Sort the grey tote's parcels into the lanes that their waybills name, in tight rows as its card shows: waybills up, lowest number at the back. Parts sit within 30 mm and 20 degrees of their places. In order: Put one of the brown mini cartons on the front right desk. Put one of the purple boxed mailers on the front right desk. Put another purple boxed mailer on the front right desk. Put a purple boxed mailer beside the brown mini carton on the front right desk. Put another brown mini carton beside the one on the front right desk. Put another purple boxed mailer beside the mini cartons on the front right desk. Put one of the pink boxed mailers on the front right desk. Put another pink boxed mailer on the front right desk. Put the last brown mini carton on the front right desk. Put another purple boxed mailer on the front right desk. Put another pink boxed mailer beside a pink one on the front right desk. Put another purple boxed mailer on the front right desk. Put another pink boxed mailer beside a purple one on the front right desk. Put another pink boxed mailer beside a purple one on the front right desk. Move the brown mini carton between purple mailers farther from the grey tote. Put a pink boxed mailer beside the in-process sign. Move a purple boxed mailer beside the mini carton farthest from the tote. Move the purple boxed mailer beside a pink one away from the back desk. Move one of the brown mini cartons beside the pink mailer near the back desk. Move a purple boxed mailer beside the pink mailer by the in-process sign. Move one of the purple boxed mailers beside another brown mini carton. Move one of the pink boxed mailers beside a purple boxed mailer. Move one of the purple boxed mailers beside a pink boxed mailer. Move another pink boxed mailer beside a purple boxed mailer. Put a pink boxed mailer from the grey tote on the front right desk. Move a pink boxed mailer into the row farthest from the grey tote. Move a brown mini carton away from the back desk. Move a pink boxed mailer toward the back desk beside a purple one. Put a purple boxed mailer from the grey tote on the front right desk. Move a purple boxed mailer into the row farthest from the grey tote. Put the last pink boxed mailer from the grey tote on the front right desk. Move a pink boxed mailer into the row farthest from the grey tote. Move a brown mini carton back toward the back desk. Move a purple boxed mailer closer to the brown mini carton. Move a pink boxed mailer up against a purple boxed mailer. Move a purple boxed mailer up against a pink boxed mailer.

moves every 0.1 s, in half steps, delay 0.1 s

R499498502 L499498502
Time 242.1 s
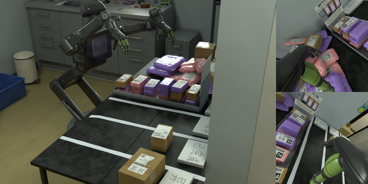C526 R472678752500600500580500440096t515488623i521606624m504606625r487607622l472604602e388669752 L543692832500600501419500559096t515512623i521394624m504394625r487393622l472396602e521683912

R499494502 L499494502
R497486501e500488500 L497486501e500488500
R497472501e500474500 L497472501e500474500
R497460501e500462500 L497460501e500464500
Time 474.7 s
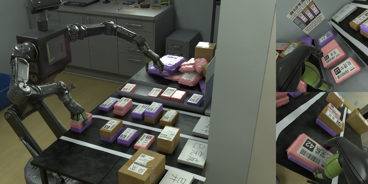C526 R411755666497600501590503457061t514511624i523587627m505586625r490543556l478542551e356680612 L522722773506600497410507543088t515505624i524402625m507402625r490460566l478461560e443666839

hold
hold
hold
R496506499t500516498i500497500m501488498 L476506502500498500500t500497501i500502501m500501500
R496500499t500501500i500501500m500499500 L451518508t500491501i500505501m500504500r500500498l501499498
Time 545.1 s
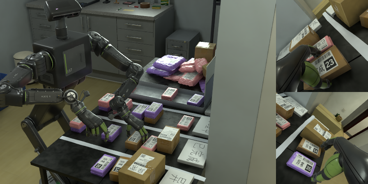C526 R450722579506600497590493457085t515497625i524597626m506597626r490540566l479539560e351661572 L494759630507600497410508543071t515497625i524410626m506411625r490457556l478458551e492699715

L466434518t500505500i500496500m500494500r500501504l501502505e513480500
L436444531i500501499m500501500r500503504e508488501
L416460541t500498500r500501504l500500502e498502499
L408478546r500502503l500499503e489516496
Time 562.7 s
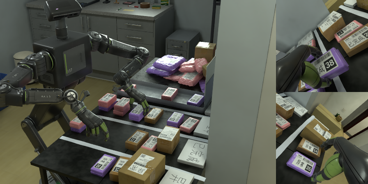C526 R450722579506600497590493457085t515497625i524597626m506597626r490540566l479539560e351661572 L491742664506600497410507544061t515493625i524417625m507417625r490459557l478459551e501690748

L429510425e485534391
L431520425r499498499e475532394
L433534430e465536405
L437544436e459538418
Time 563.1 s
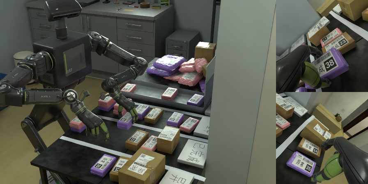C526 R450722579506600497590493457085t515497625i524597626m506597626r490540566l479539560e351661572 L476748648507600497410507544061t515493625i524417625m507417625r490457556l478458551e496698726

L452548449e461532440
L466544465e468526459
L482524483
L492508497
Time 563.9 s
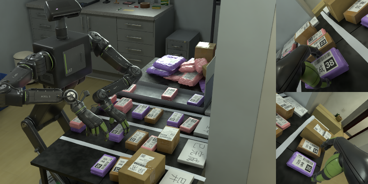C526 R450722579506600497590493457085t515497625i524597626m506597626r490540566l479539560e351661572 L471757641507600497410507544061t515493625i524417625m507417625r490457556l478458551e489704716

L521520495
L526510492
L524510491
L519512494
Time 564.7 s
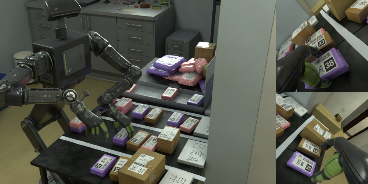C526 R450722579506600497590493457085t515497625i524597626m506597626r490540566l479539560e351661572 L476760638506600497410507543061t514494624i524418626m507418625r490457556l478458551e489704717

L502504505t502472497i499512499m499512498
L502498505t501490500i500504500m500504500
L503498503t500501500i500499500m500499500
L501494503t500503500i500497500m500497500
L499472504t500504500i500495500m500495500e508484494
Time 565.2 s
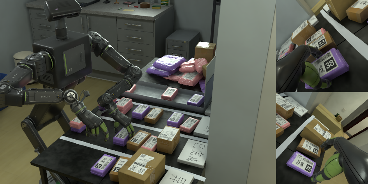C526 R450722579506600497590493457085t515497625i524597626m506597626r490540566l479539560e352661572 L477760638506600497410507543064t515496624i524417626m507416625r490457556l478458551e490704717

L499446504t500510500i500487500m500486500r500502504l500502504
L499430502t500507500i500489500m500489500r500501503l500501503
L499432502t500503500r500502507l501502506
L499456502r500501504l501500503
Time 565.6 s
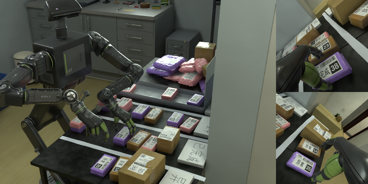C526 R450722579506600497590493457085t515497625i524597626m506597626r490540566l479539560e351661572 L477749638506600497410507543085t514504624i524404626m507404625r490458559l478460554e492699716

L499484502r500500504l500500503
Lr500500502l500500502
Lr500500502
Lr500500502 B499500500
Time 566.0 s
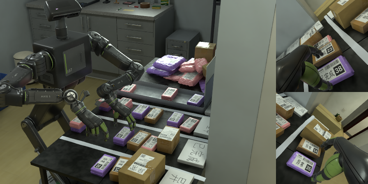C526 R450722579506600497590493457085t515497625i524597626m506597626r490540566l479539560e351661572 L477745638506600497410507543085t514503624i524404626m507404625r490459564l478460558e493698716

Lr500500502l501500501 B493502502
B481506507
Lr500501501 B468509511
Ll500501501 B456512515
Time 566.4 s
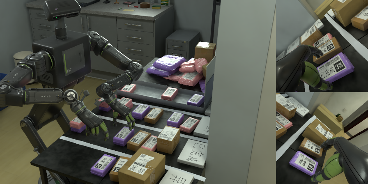C526 R447722588506600498591494459085t515497625i524597626m506597626r490540566l479539560e348661577 L472746647506600497409507541085t514503624i524404626m507403625r490459566l479460559e488698724

B447515518
B442517520
B441517520
B444515519
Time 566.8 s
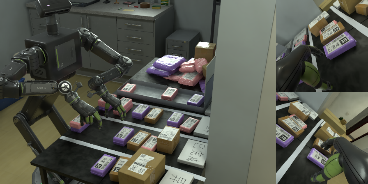C526 R435721612506600497593493464085t515497625i524597626m506597626r490540566l479539560e339661594 L457745673507600497407507535085t514503624i524404626m507403625r490460566l478461560e469699748

B449514517
B457512515
B468509511
B482505506
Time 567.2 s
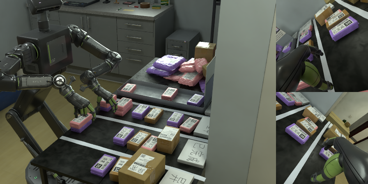C526 R427721627507600498595493468085t515497625i524597626m506597626r490540566l479539560e331661606 L446745689507600497405508532085t514503624i524404626m507403625r490460566l478461560e454698766

hold
hold
hold
hold
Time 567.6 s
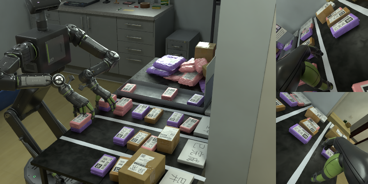C526 R428722626506600498595494468085t515497625i524597626m506597626r490540566l479539560e331661607 L447746688506600498405507532085t514503624i524404626m507403625r490460566l478461560e453698767

hold
hold
hold
hold
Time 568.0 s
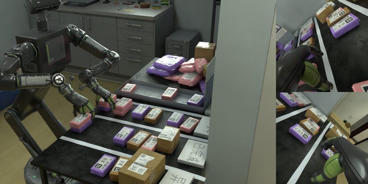C526 R427722627507600498595493468085t515497625i524597626m506597626r490540566l479539560e330661607 L447745689507600498405507532085t514503624i524404626m507403625r490460566l478461560e453698768

hold
hold
L508482520500502500500
R497498508 L518466540500504500500
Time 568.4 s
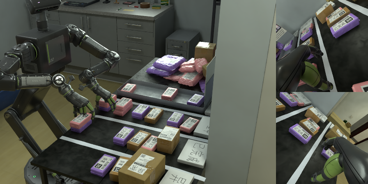C526 R428722626506600498595493468085t515497625i524597626m506597626r490540566l479539560e331661607 L447744690507600498406507532085t514503624i524404626m507403625r490460566l478461560e454698769

R491508531500502500500 L529454557498506499500
R485522556500504500500 L532448566500508500500
R477536579500506500500 L535444571500508500500e525456581
R472542592500508500500 L536444574500508500500e519452585
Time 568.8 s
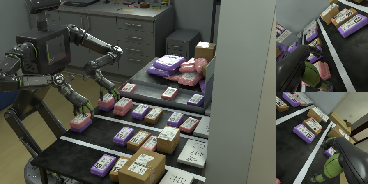C526 R424728639507600498593493465085t515497625i524597626m506597626r490540566l479539560e333663607 L455732705507600497408507538085t514503624i524404626m507403625r490460566l478461560e459691784

R470546598500508500500 L538446573500508500500e512454589
R471550596497508501500 L537450570500506500500e504458586
R472552594499508502500 L530458561500506500500
R474552593500508500500 L523466550500506500500
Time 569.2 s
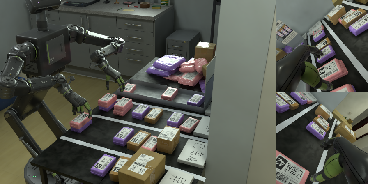C526 R418739660506600497591493459085t515497625i524597626m506597626r490540566l479539560e347673608 L462723719507600497410507543085t514503624i524404626m507403625r490460566l478461560e460682803

R477548579500506500500 L513480530
R480538563500504500500
R488520534
R496506511
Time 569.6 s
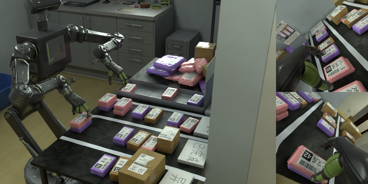C526 R415745671507600497590493457085t515497625i524597626m506597626r490540566l479539560e357684614 L464722721506600497410507543085t514503624i524404626m507403625r490460566l478461560e459680808

hold
R497498501
R497500501
R497518501500502500500e505504504
R497538503e506514506
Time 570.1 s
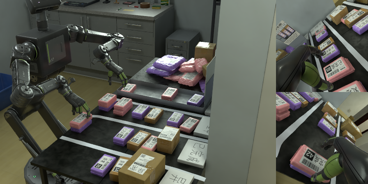C526 R415746671507600497590493457085t515497625i524597626m506597626r490540566l479539560e358685614 L464722721507600497410507543085t514503624i524404626m507403625r490460566l478461560e459680808

R497546503500502500500
R495540502
R495522502
hold
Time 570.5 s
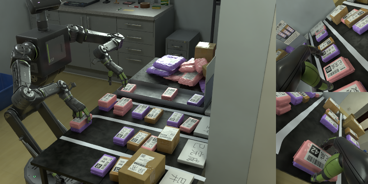C526 R414755671506600497589493456085t515497625i524597626m506597626r490540566l479539560e358689616 L464722721506600497410507543085t514503624i524404626m507403625r490460566l478461560e459680808

R500500500
hold
Rt500503500i500496500m500496500
hold
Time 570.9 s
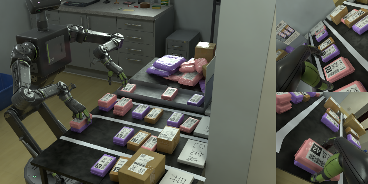C526 R414756671506600497589493456085t515497625i524596626m506597626r490540566l479539560e358689616 L464722721507600497410507543085t514503624i524404626m507403625r490460566l478461560e459680808

Rt500503500i500496500m500496500
Rt500503500i500496500m500495500
Ri500496500
Rt500503500i500496500m500495500
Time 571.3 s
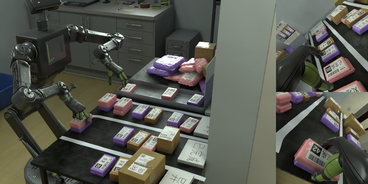C526 R414756671506600497589493456073t515502625i524590626m506590626r490540566l479539560e358689616 L464722721507600497410507543085t514503624i524404626m507403625r490460566l478461560e459680808

Ri500496500m500495500
Rt500502500i500496500m500495500
Rt500502500i500496500m500495500
Rt500502500i500496500m500495500
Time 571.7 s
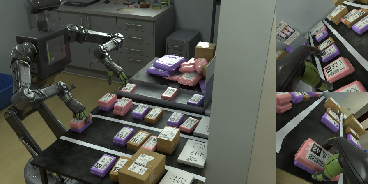C526 R414756671506600497589493456067t515504625i524586626m506585626r490540566l479539560e358689616 L464722721506600497410507543085t514503624i524404626m507403625r490460566l478461560e459680808

Rt500499500i500496500m500500499
Rt500498500i500496500
Rt500506500i499498500m500496499
Rt501521499i499493499m500489498r500500498l500500498
Rt502533496i499487498m500484497r500500497
Rt502534495i499485498m500484496l501500497
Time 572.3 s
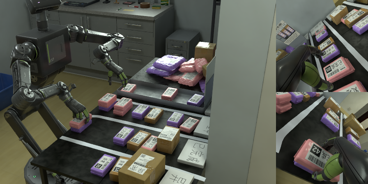C526 R414756671506600497589493456062t516506625i524583625m506582625r490540564l479539558e358689616 L464722721507600497410507543085t514503624i524404626m507403625r490460566l478461560e459680808

Rt501534495i499483498m499482496r500500497
Rr500500497l501500498
R500492500l500500498
R508470496r500500497l500500498
